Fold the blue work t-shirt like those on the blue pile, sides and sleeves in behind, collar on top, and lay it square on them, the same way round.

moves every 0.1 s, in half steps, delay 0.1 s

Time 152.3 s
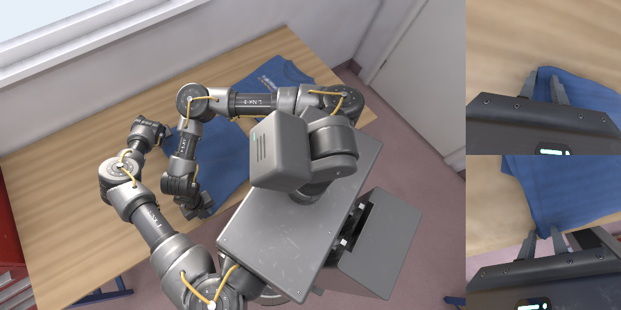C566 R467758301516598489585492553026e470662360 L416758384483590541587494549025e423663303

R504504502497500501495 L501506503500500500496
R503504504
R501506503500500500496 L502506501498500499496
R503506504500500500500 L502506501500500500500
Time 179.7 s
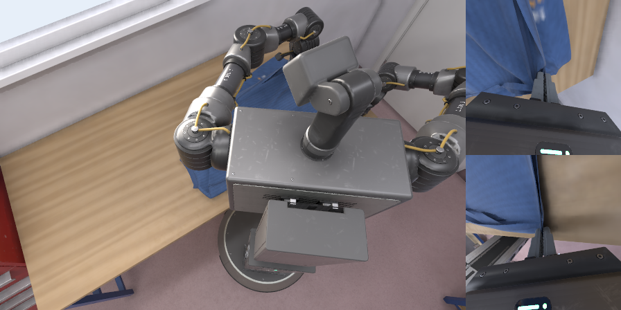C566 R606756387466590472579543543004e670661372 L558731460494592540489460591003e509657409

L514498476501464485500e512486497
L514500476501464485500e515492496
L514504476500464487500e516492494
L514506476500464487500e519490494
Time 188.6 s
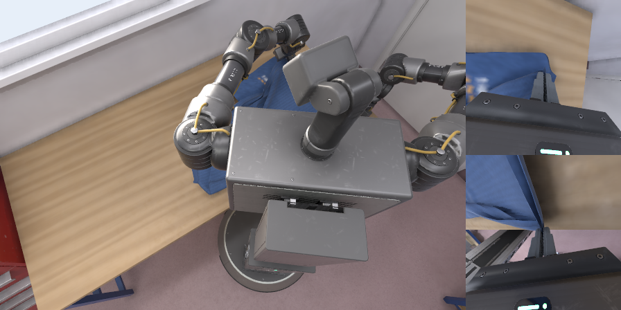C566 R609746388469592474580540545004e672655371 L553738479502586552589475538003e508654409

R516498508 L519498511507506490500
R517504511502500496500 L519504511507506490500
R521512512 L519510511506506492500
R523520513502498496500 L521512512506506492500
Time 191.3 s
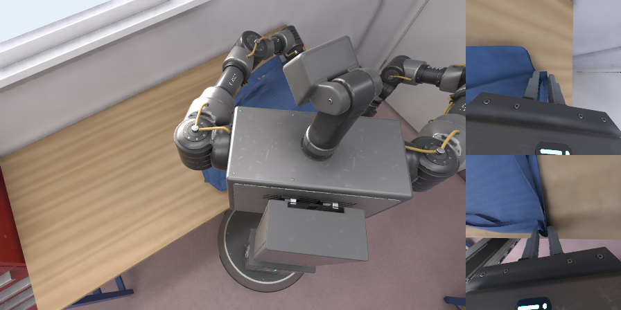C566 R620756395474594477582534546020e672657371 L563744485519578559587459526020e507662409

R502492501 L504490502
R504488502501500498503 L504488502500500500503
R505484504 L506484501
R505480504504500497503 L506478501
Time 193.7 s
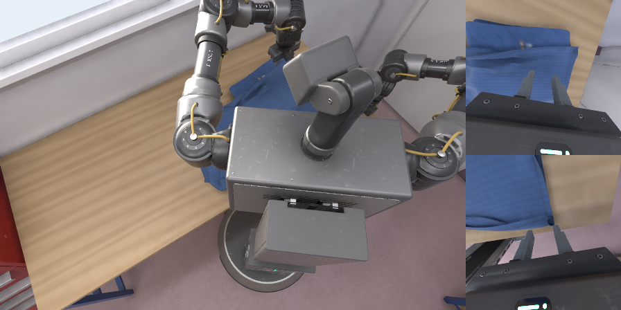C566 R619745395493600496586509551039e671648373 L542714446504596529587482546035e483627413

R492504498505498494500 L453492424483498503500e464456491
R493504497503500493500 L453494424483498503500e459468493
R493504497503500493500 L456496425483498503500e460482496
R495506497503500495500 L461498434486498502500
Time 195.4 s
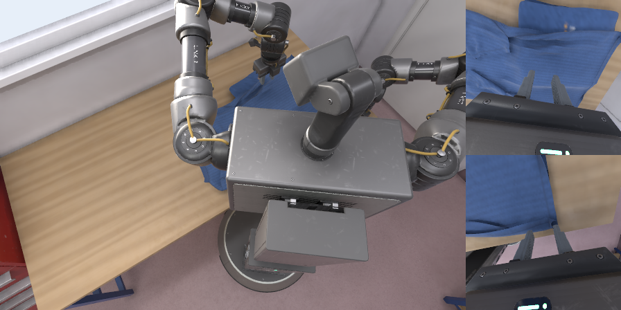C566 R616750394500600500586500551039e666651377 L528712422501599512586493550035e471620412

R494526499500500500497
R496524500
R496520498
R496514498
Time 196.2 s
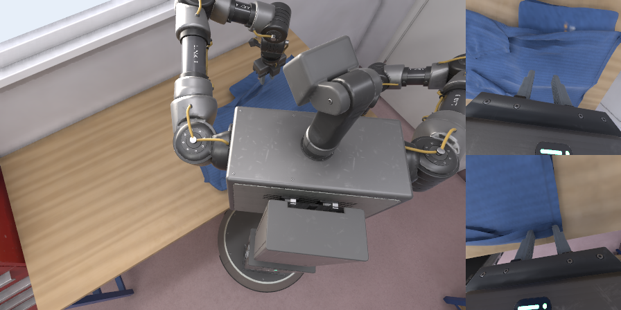C566 R614757394500600500586500551036e664657378 L528712422501599512586493550035e471620412

hold
R500500500
R500504500
R500506500
R500506500
R500506500
R500506500
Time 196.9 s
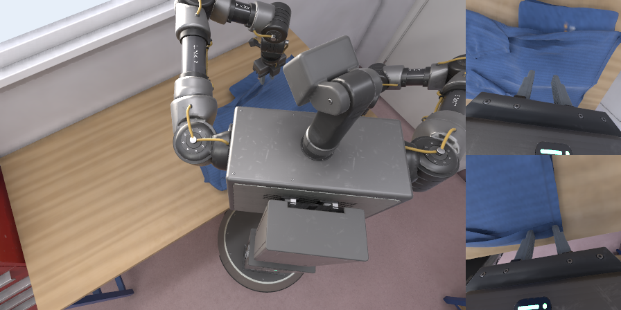C566 R614758394500600500586500551036e664657378 L528712422501599512586493550035e471620412

R498506499
R500506500
hold
hold
hold
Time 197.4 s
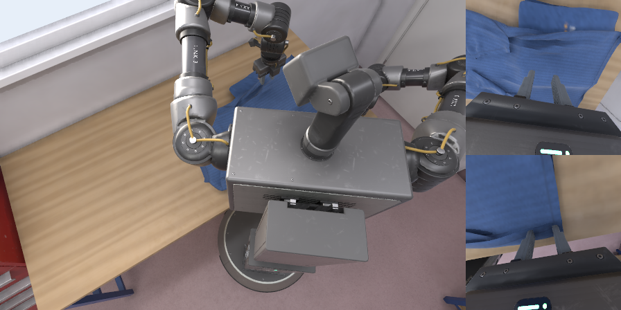C566 R614758394500600500586500551036e664658378 L528712422501599512586493550035e471620412

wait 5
R500506500500500500496
hold
hold
hold
R501504498
hold
R500506500499500502496
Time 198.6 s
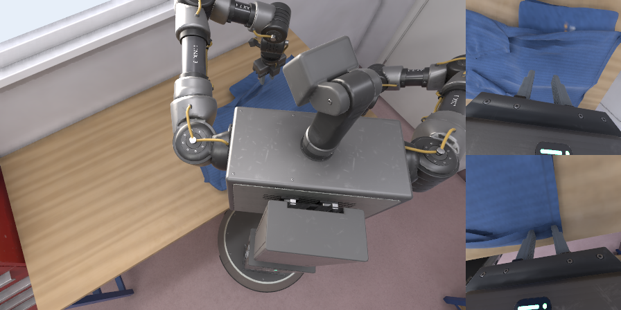C566 R614758394500600500586500551032e664658378 L528712422501599512586493550035e471620412

hold
hold
R500506500500500500500
R500504500500500500495
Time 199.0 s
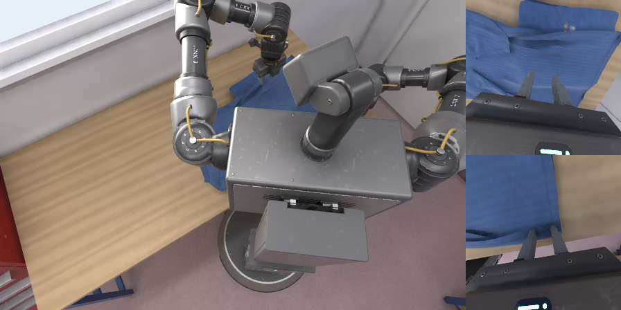C566 R614758394500600500586500551029e664658378 L528711422501599512586493550035e471620412

hold
R501506498
hold
R501506498500500500496
hold
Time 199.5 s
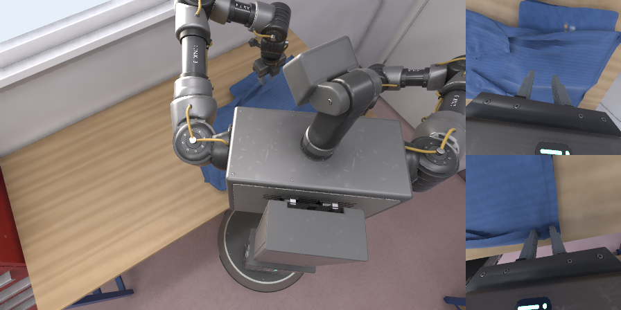C566 R614758394500600500586500551025e664658378 L528712422501599512586493550035e471620412

hold
hold
R501504498499500502495
hold
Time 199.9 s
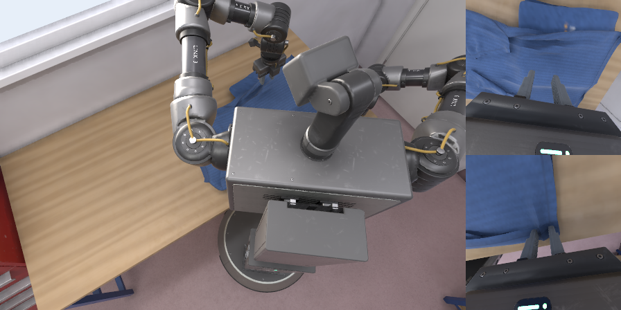C566 R614758394500600500586500551018e664658378 L528712422501599512586493550035e471620412

hold
R500506500
R500506500498500499495
hold
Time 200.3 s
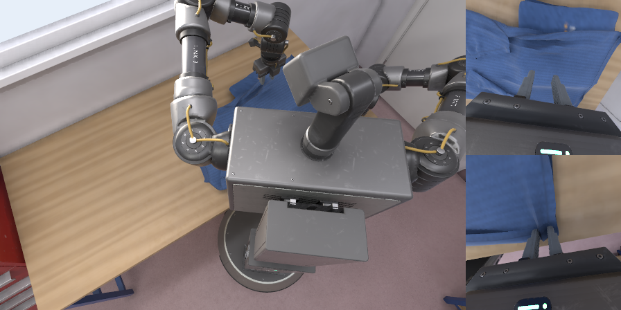C566 R614758394500600500586500551014e664658378 L528712422501599512586493550035e471620412

hold
R503506499500500500500
R503506499500500500495
hold
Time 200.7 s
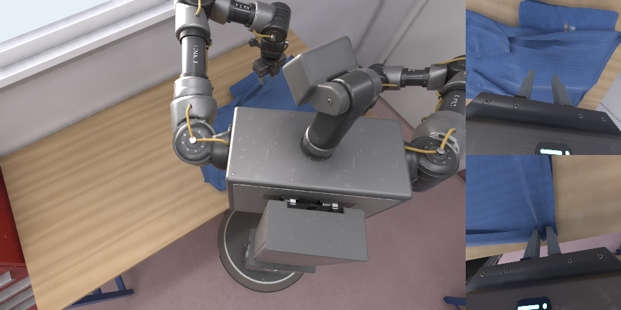C566 R614758394500600500586500551011e664658378 L528712422501599512586493550035e471620412

R501506498
hold
R501506498500500500494
R501506498500500500494
hold
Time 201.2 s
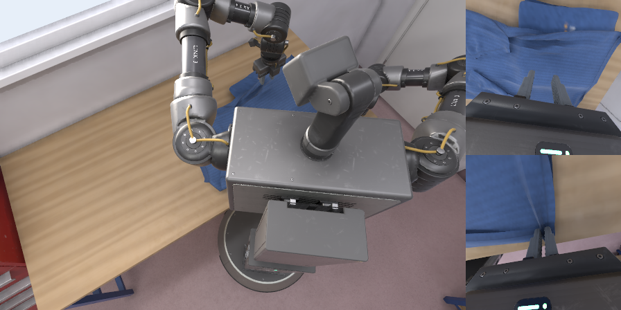C566 R614758394500600500586500551007e664658378 L528712422501599512586493550035e471620412

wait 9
R500498500
R500492500496500498500
R498484504495500497500
R495476506495500497500
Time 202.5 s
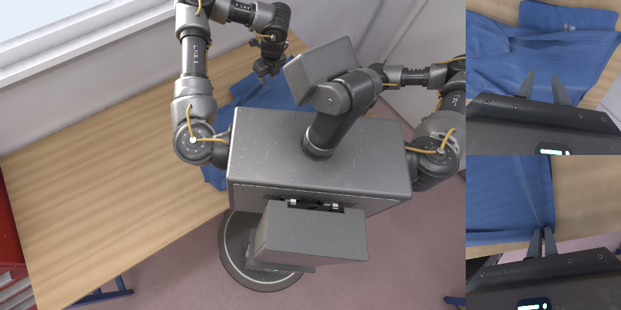C566 R614757394501600498586500551007e663657379 L528712422501599512586493550035e471620412

R491470509495500497500
R490470511494500495500 L498500499
R490472515494500495500
R489474517495500496500
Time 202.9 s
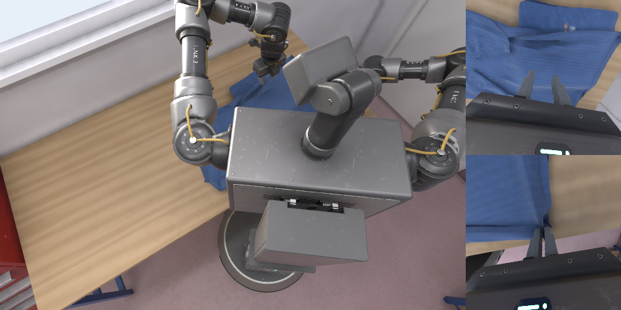C566 R612751396503600494586500551007e660653382 L528711422501599512586493550035e471620412

R488476521495500497500
R486478520495500497500
R489484517
R492490512497500496500
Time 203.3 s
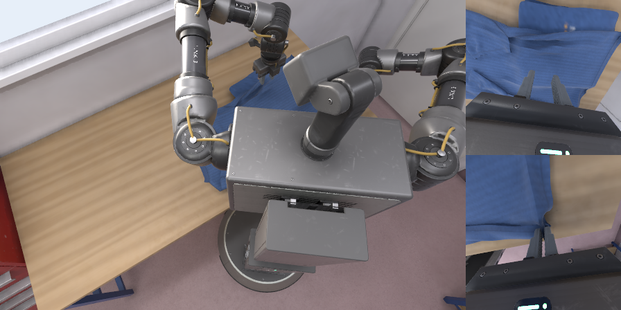C566 R610747400505600492586500551007e657650384 L528712422501599512586493550035e471620412

hold
R498498504
hold
R500500500
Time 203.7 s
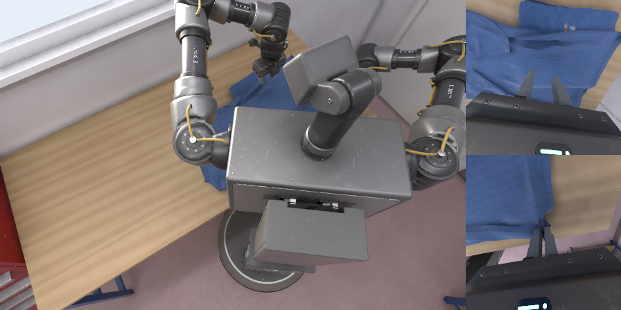C566 R609746401506599491586500551007e654649386 L528712423501599512586493550035e471620412

hold
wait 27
R502502496502500501500
R503506493
R506512487505500504500
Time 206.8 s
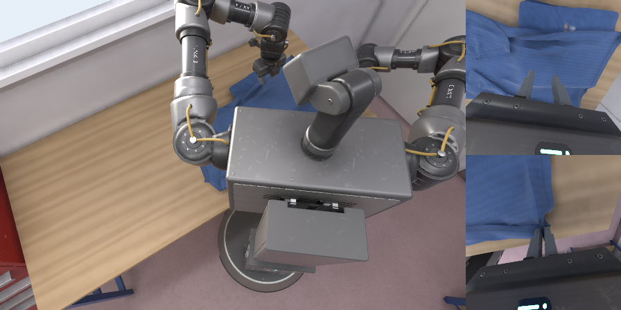C566 R609746401506599491586500551007e654649386 L528712423501599512586493550035e471620412

R510516485505500504500
R511518483506500505500
R511520483507500503500
R510522485507500503500
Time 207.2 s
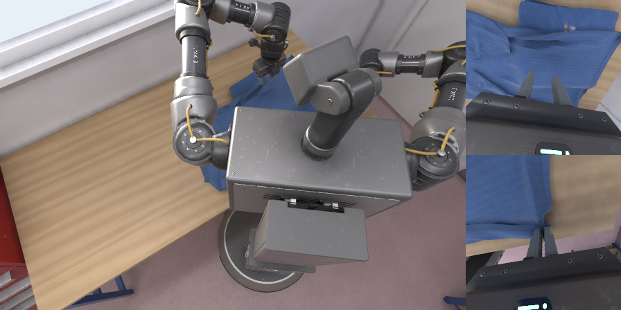C566 R611750398503600495586500551007e660653382 L528712422501599512586493550035e471620412

R511524487505500503500
R510524489505500503500
R510524489505500504500
R506520492
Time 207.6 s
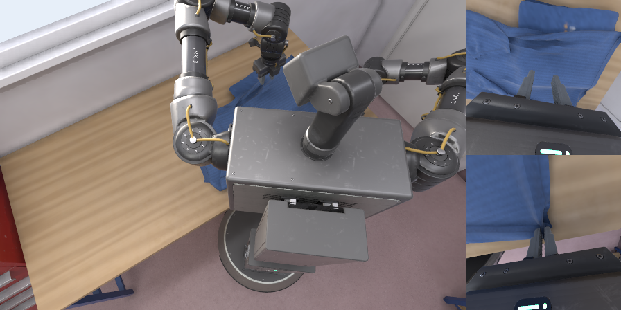C566 R613754395501600499586500551007e663656379 L528712422501599512586493550035e471620412

R504514495504500502503
hold
R500502500500500500512
hold
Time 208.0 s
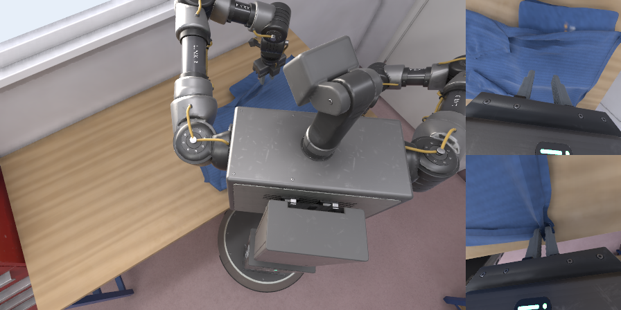C566 R614757394500600500586500551016e664658378 L528712422501599512586493550035e471620412

R500498500500500500510
R500496500
R500494500500502500504
R500486500500506500500
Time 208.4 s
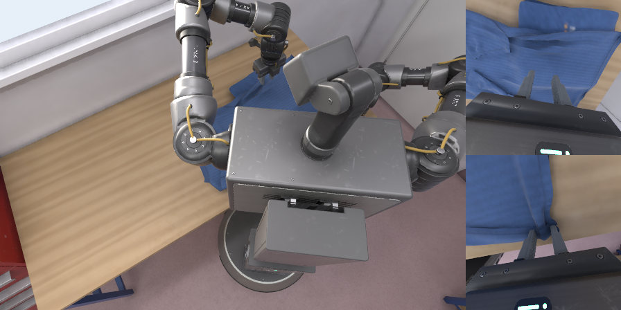C566 R614756394500600500586500551033e664657378 L528712422501599512586493550035e471620412

R500480500500512500503
R500474500500516500500 L500500500
R500474500500518500500
R502480501500522500500e502480501
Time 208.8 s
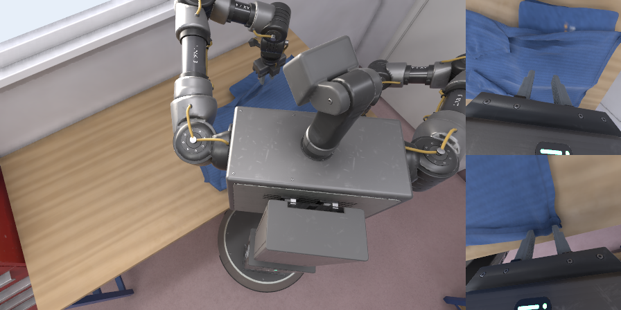C566 R614752395500600500590500544036e665655377 L528712423501599512586493550035e471620412

R502488501500528500503
R502494501502536501500
R502494501501542503500
R503496499501544503500
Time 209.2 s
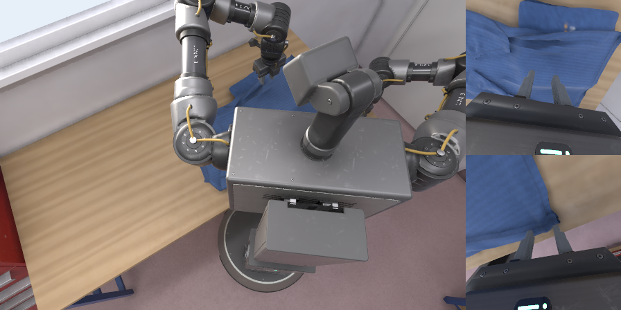C566 R614750395499600501597500525039e666653377 L528712423501599512586493550035e471620411

R503498499501544503500
R502498501502544501500
R502498501502544501503
R502498501501544503500
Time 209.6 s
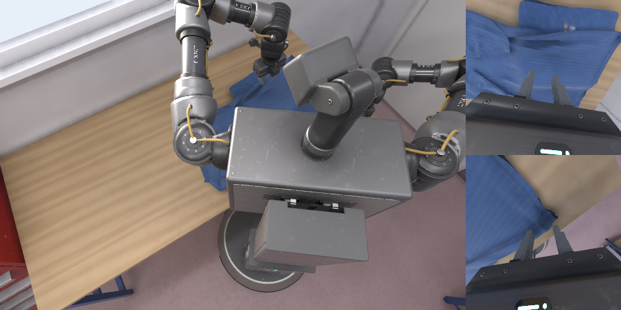C566 R615749395498600502600502495039e668654375 L528712422501599512586493550035e471620411

R503500499501544503500
R503500499501544503500
R502500501501544503500
R500500500499542502500
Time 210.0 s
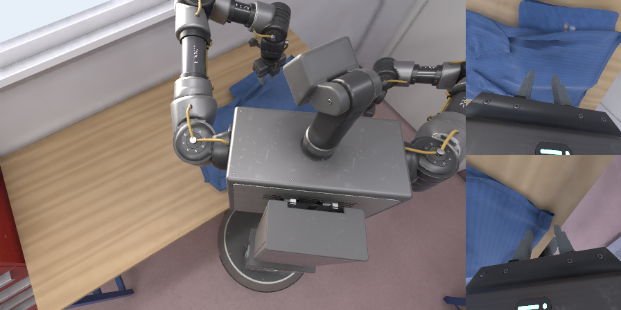C566 R615749395498600503595503469042e669655374 L528712422501599512586493550035e471620411

R500502500499542502500e500498500
R500504500501542503500
R502504501501542503500
R503506499501542503500
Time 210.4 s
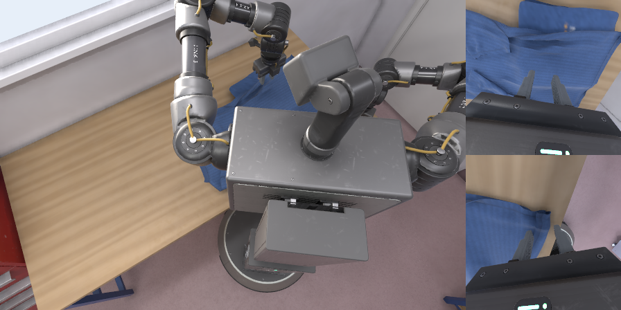C566 R615750395497600504580505440042e669656373 L528712423501599512586493550035e471620412

R503506499501542503500
R501508498501538503500
R500506500501534503500
R500504500501526503500
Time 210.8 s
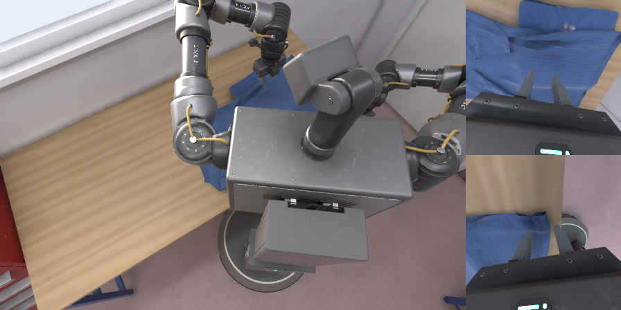C566 R616751395496600506563507423042e670657372 L528712422501599512586493550035e471620412

R500502500499518502500
R500502500499510502500
R500502500500504500500
R500500500
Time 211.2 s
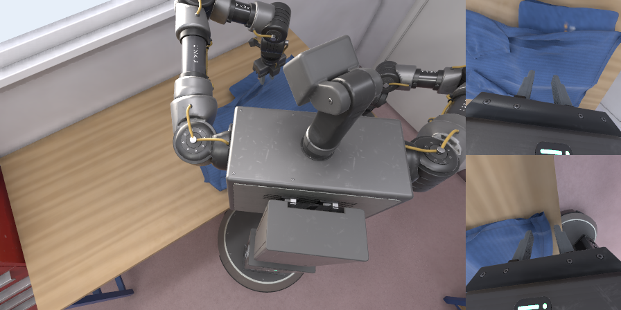C566 R616752395496600506551507414042e671658372 L528712422501599512586493550035e471620412

hold
hold
R500504500
R500508500
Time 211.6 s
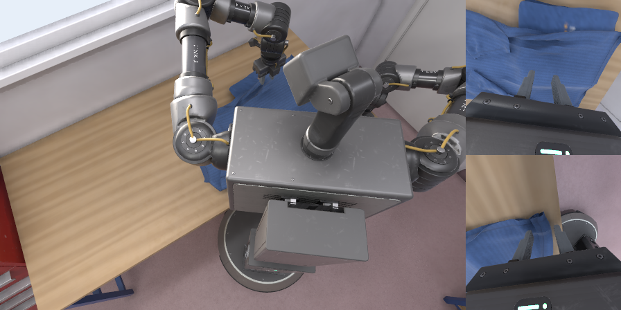C566 R616752395496600506551507414042e671658372 L528712422501599512586493550035e471620412

R502514501498500499500
R501516503
R501518503498500499500
R501518503
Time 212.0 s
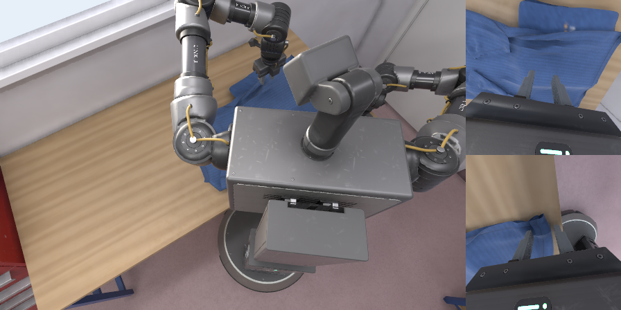C566 R616755395497600505551506414042e670660372 L528712423501599512586493550035e471620412

R502514501498500499500
R500510500
R500506500
hold
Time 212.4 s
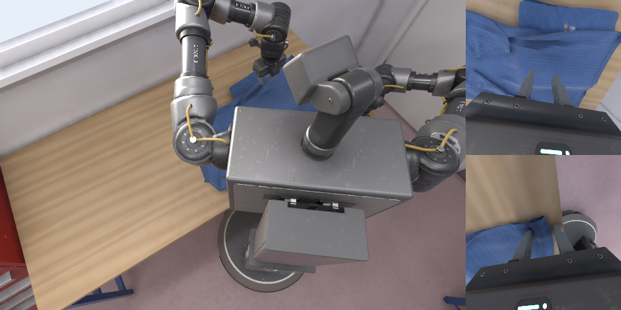C566 R616757396497600504551505414042e669662373 L528712423501599512586493550035e471620412

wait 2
R500500500
R500502500
R499506502
R500506500
R500506500
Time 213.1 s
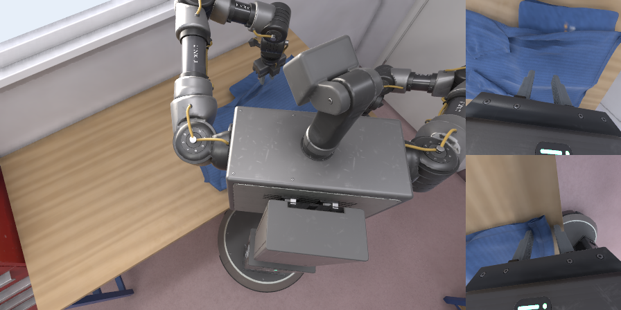C566 R616758396497600504551505414042e669662373 L528712422501599512586493550035e471620412

R500506500
R500508500
R500508500
hold
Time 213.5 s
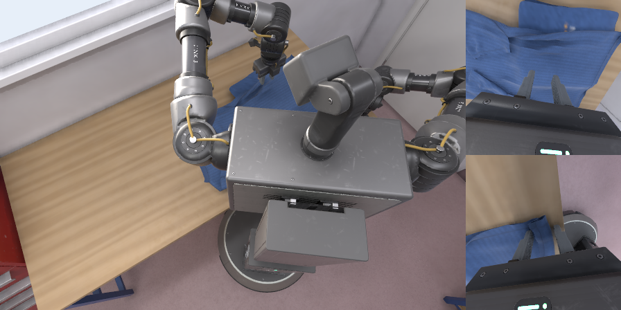C566 R616759396497600504551505414042e669663373 L528712422501599512586493550035e471620412

hold
R500506500
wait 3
R500506500500500500496
R499506502
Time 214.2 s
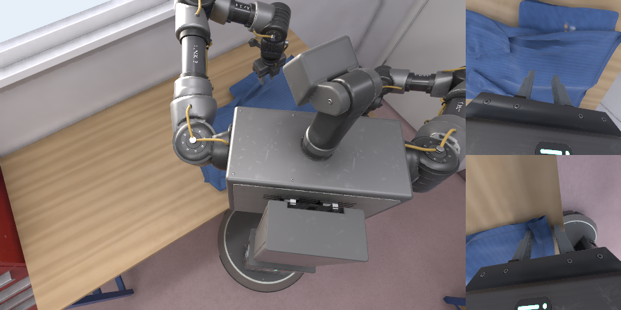C566 R616759396497600504551505414042e669663373 L528712422501599512586493550035e471620412

R498506504500500500491
R496506505502500501500
R498504504502500501495
R498506504
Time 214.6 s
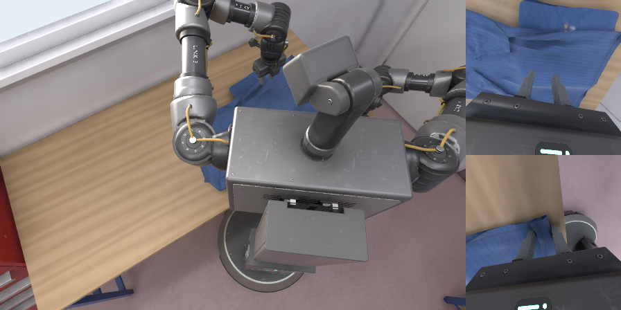C566 R616759396497600505551505414028e668663373 L528712422501599512586493550035e471620412

R498506504500500500496
R498506504
R498504504498500499496
R498506504
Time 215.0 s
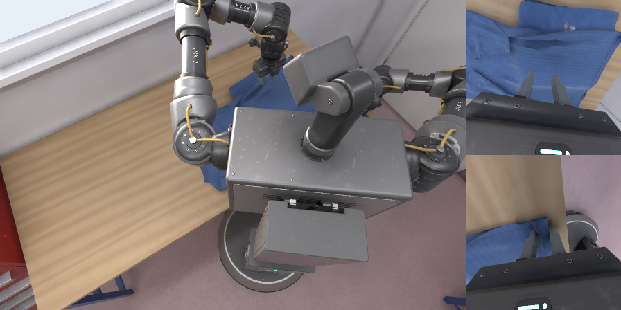C566 R615759397497600505551506414020e668663373 L528712422501599512586493550035e471620412

R498506504498500499495
hold
R499506502500500500496
R498506504
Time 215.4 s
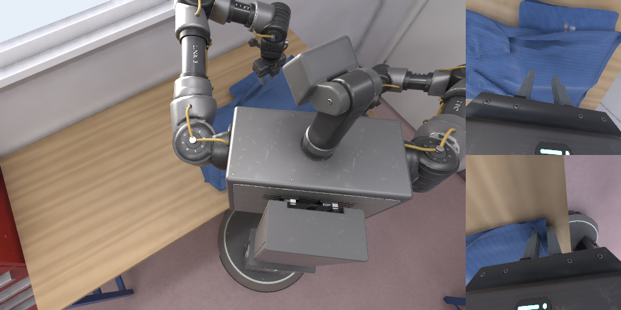C566 R615759398497600505551506414012e667663374 L528712422501599512586493550035e471620412

R499506502500500500494
R498506504498500499494
hold
hold
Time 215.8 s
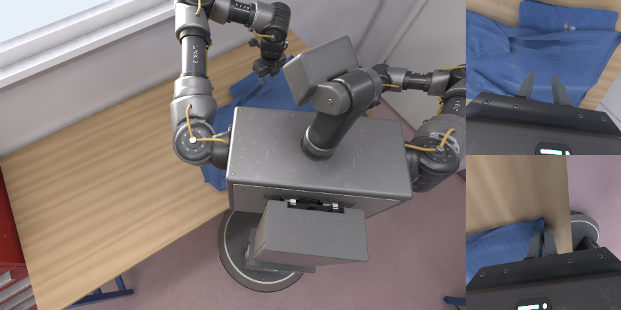C566 R615759398497600505551506414006e667663374 L528712422501599512586493550035e471620412

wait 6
R500500500
R499496502498500499500
R498490504496500498490
R496480503495500497500
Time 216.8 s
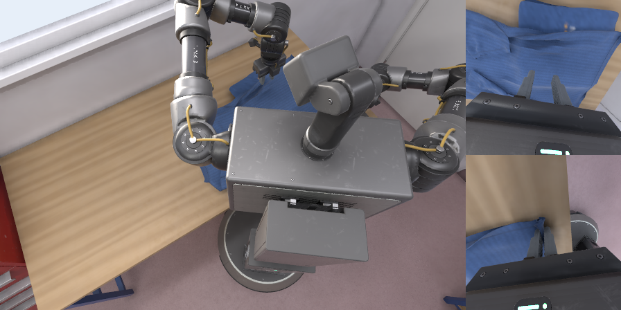C566 R615758399498600504551504414006e666662375 L528712423501599512586493550035e471620412

R493472505493500497500
R492468507491500496500
R489470513488500492500e463464535
R487472518486500491500e453456542
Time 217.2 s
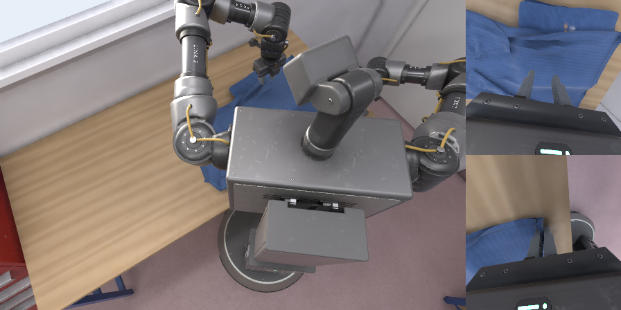C566 R614754399500600500551500414005e664659378 L528712422501599512586493550035e471620412

R484476523486500491500e442452547
R482478529486500491500e439454544
R480480532486500491500e435466542
R479484534485500490500e428472538
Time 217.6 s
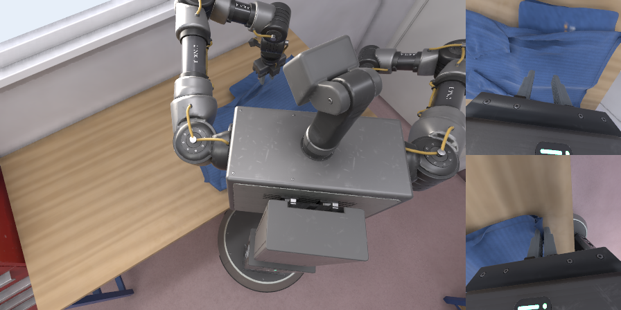C566 R611749404505599491551490415005e654651386 L528712423501599512586493550035e471620412

R480490532485500490500e425476539
R479496534486500491500e425484535
R480502532486500491500
R482506533486500491500
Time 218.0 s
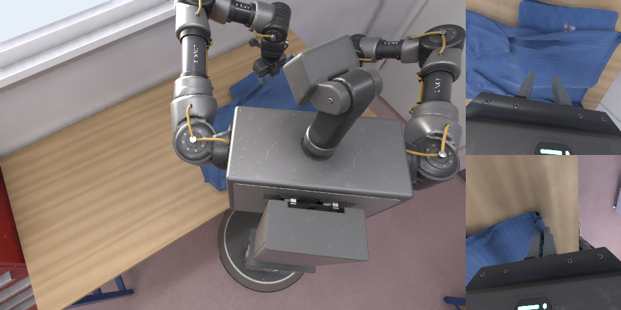C566 R607747410511598481550478416005e640646393 L528712423501599512586493550035e471619412

R482510533486500491500
R482512532486500491500e413512524
R482514529486500491500e405510523
R484514528486500491500
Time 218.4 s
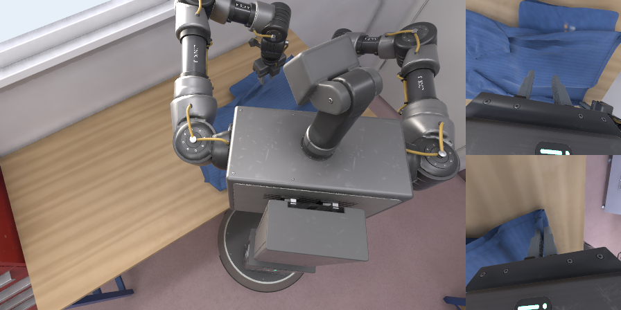C566 R603749418517594471548466419005e620649399 L528712423501599512586493550035e471620412

R485518526486500491500
R488520521488500492500
R492522516490500493500
R494518513494498495500
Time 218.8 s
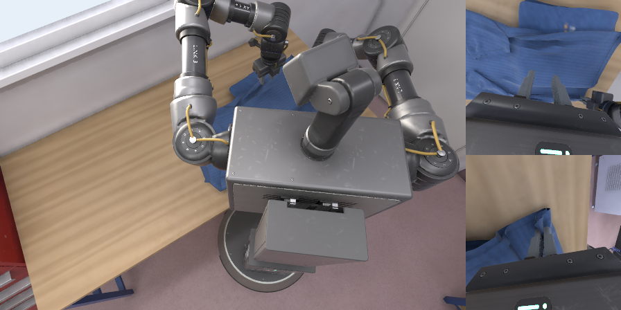C566 R600752422522590463546457422005e602656400 L528712423501599512586493550035e471620412

R496514509495498496500
R496508505
R498504504
hold
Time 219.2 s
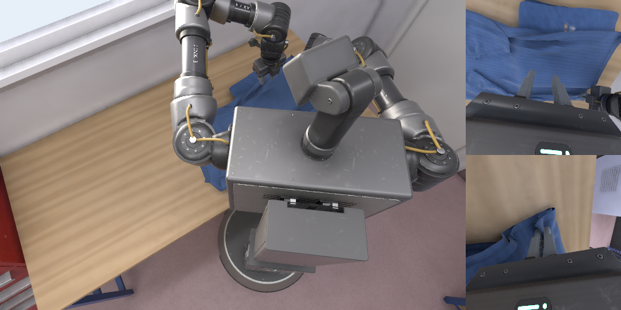C566 R599755424524589460546454424005e595661399 L528712423501599512586493550035e471620412

hold
hold
hold
R500500500498500499514
R500500500498500499510 L499500497
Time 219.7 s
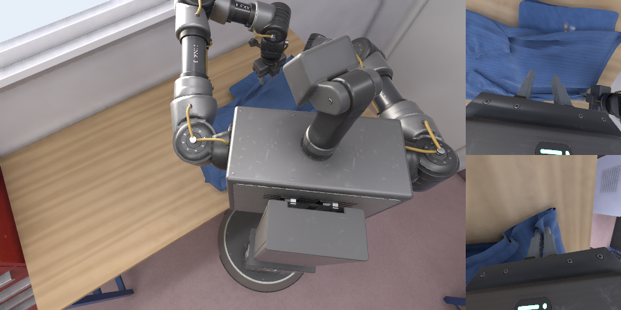C566 R599755424524589460546454424005e595661399 L528712423501599512586493550035e471620412

R498498499 L501500494
R500494500500502500511 L502500492
R500492500 L503500488
R500490500500502500513 L503500486
